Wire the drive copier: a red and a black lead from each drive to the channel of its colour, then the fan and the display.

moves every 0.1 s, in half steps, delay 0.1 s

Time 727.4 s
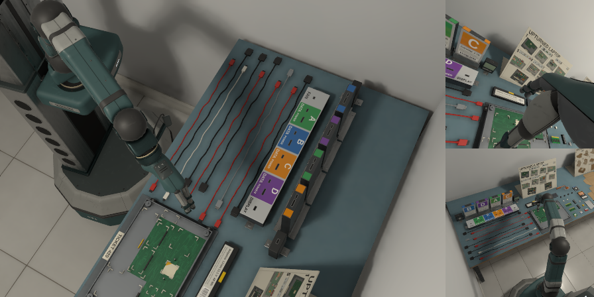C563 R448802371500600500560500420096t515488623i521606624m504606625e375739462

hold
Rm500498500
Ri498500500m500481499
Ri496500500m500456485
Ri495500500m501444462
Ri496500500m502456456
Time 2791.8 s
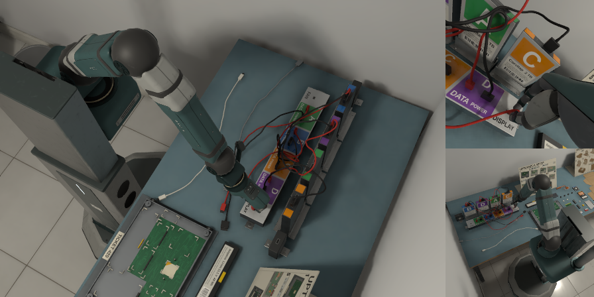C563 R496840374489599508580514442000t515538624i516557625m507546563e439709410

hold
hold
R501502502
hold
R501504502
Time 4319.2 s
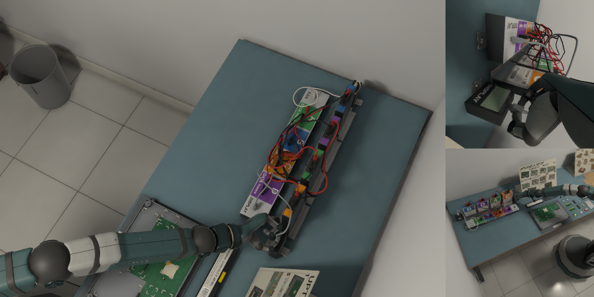C563 R514837347577553464544496590004t518533607i518559608m506545563e387768316

hold
R500508500502500500500
R500508498
R500510496
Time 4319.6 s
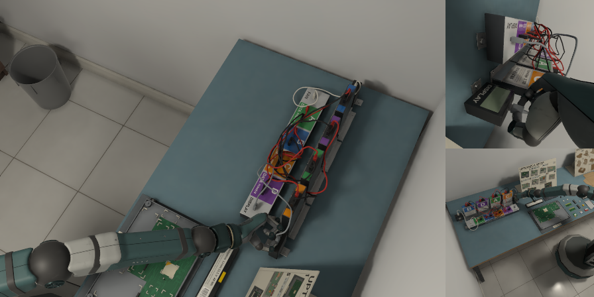C563 R514837347577553465544495590004t518533606i518559609m506545563e387768316

R502510496500500500500
R502510498
hold
hold
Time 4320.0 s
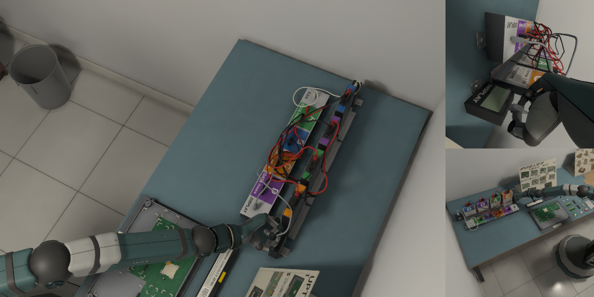C563 R514837347577553465544495589004t518533606i518559609m506545563e387768316

Rt503516492i504483490
Ri504483489
R502510498t503517491
hold
hold
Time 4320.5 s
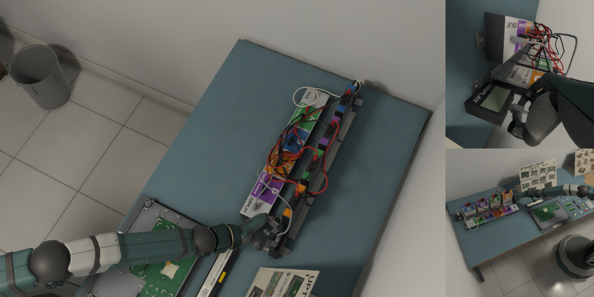C563 R514837347577553465544495589004t518533606i518559609m506545563e387768316

R502510500
R500510500502500500500
hold
R502512498
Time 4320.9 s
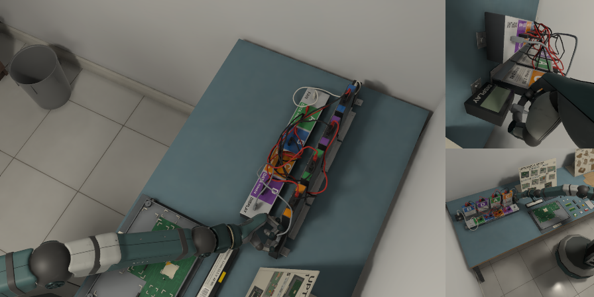C563 R514837347577553465545494589004t517533606i518559609m506545563e387768316

R502512498500500500500
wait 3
Rt504518490i504482488
Ri504481488
R502512498
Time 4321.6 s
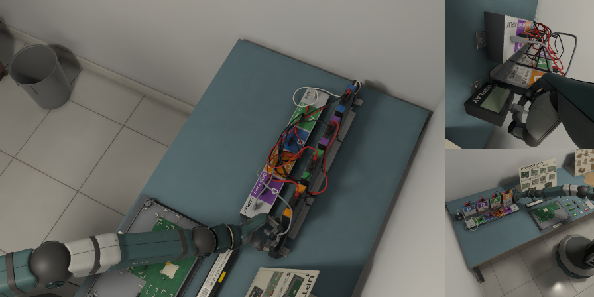C563 R514837347577553465545494589004t517533606i518559609m506545563e387769316

hold
hold
R502514500500500500500
R500514500
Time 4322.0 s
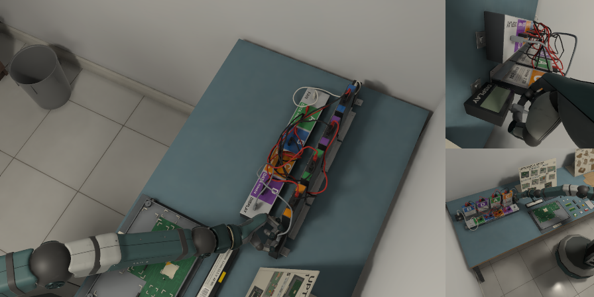C563 R514837347577553465545494589004t517533606i518559609m506545563e387769316

hold
hold
R500514498502500500500
hold
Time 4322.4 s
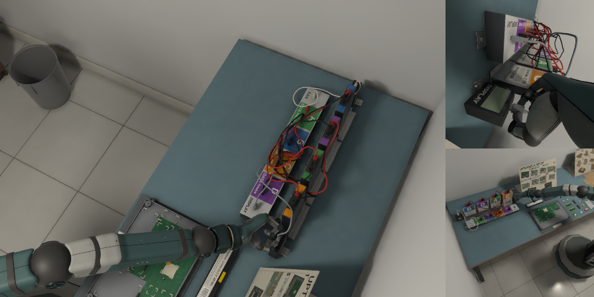C563 R515837347578552465545493589004t517533606i518559609m506545563e387769316

hold
hold
Rt504520489i504480486
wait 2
Rt505520489
hold
R500516500500500500500
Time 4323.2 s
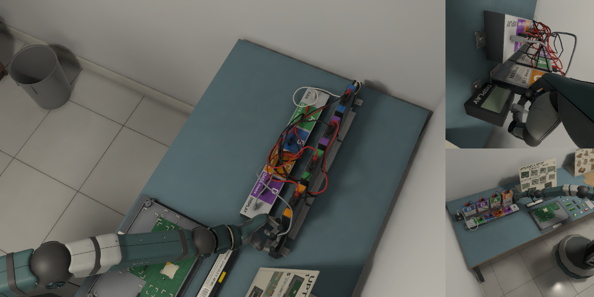C563 R515837347578552465545492589004t517533606i518559609m506545563e387769316

hold
hold
R500518498502502502500
hold
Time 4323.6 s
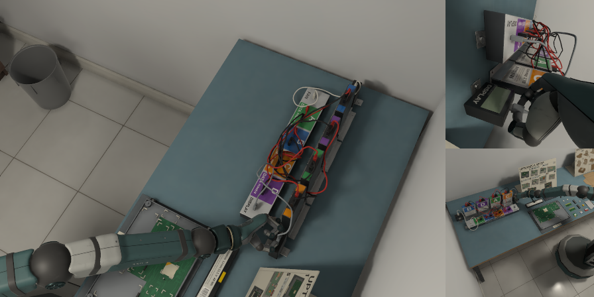C563 R515837347578552465545492589004t517533606i518559609m506545563e387770316

R500518498
R500518498500500500500
hold
hold
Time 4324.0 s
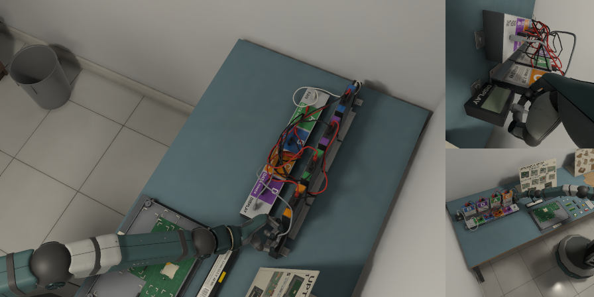C563 R515837346578552466546490589003t517533606i518559609m506545563e387770316

Rt505521489i505479485
Rt505522488i505478484
hold
R502518500
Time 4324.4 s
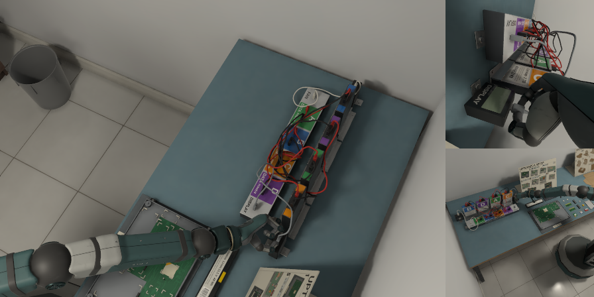C563 R515837346578552466546490588003t517533606i518559609m506545563e387770316

hold
R500520500500500500500
hold
R498520500
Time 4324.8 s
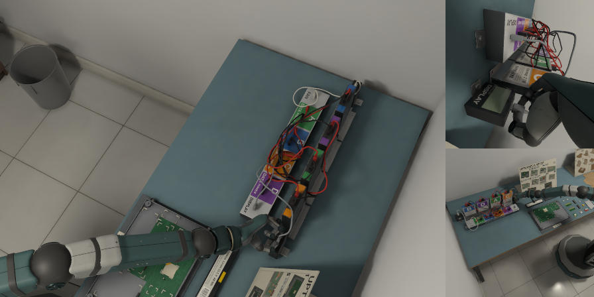C563 R515838346578552466546490588003t517533606i518559609m506545563e387771316

R498520500502500500500
R498522500
hold
R500522500500500502500
